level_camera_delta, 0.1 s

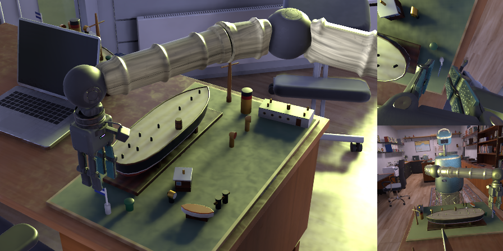R -215 795 976, 1 100 1, -54 2 -84, 38. Camera 1657, -1 56 83, 100 2 0

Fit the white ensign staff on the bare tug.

R498508499500500501500
